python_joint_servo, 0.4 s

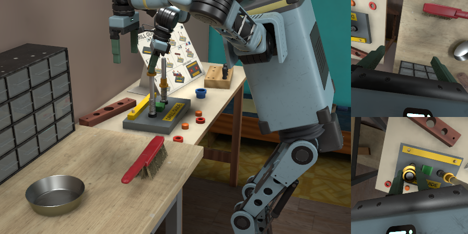R joints 130 5 -107 94 91 -64 -119, 486 73 242, 28 15 -95, 49 -87 0, 27. L joints 8 122 23 101 122 -91 22, 408 438 404, 0 0 -100, 0 100 0, 110. Torso joints 455. Base. Camera -208 1658 786, 32 -86 -40, -94 -35 0
right.servo_j([2.262, 0.089, -1.865, 1.644, 1.595, -1.123, -2.085])
right.gripper.move(0.027)
left.servo_j([0.147, 2.133, 0.398, 1.767, 2.137, -1.593, 0.379])
left.gripper.move(0.110)
torso.move(0.455)
base.move(0.000, 0.000, 0.000)

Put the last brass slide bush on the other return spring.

right.servo_j([2.245, 0.111, -1.977, 1.804, 1.254, -0.968, -1.795])
right.gripper.move(0.026)
left.servo_j([0.138, 2.134, 0.398, 1.767, 2.137, -1.588, 0.378])
torso.move(0.456)
